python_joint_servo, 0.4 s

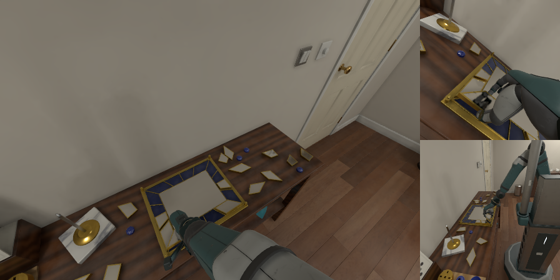R joints -96 19 132 -5 9, -5 454 854, -9 -5 -100, 2 100 -5, 26, tips 16 18 124, 16 73 125, 7 45 63. Torso joints 561. Base. Head 57 46. Camera -17 241 1514, 38 59 -72, 84 -54 0
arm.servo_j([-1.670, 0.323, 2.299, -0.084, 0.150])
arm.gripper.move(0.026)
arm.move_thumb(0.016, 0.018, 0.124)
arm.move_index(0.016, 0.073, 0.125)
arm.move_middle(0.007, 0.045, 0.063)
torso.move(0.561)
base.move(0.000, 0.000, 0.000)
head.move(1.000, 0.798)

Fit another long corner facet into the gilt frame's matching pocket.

arm.servo_j([-1.667, 0.376, 2.296, -0.122, 0.147])
arm.gripper.move(0.012)
arm.move_thumb(0.017, 0.028, 0.122)
arm.move_index(0.017, 0.063, 0.123)
head.move(0.999, 0.798)
